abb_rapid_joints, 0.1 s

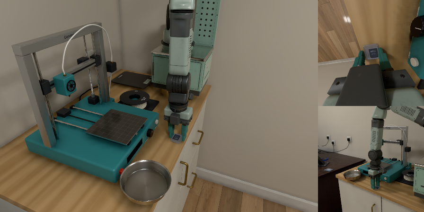R joints -18 55 2 119 13 5 7, 373 110 19, 0 5 -100, -2 -100 -5, 40. Camera 1026 289 558, -79 -32 -52, -38 92 2
MoveAbsJ [-17.5,55.0,1.8,118.6,12.8,5.5,6.7], vmax, fine, tool0;
g_MoveTo 40.0;

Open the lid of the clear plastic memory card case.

MoveAbsJ [3.1,57.8,17.6,120.5,8.0,1.5,-1.0], vmax, fine, tool0;
g_MoveTo 38.5;
